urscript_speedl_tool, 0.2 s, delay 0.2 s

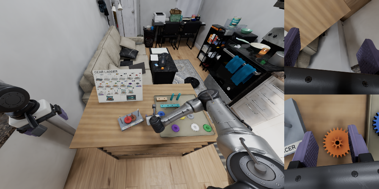R 65 689 351, -17 71 69, 97 0 23, 50. L -378 375 161, 0 100 0, -77 0 -64, 94. Base. Head -40 50. Camera 751, 0 77 64, 100 0 0

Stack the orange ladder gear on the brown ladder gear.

speedl(in_tool([0.000, 0.000, 0.000, 0.00, 0.00, 0.00]), a=5) # right
rq_move(118) # right
speedl(in_tool([0.000, 0.000, 0.000, 0.00, 0.00, 0.00]), a=5) # left
rq_move(0) # left
set_base([0.000, 0.000, 0.00])
set_head([0.00, 0.00])
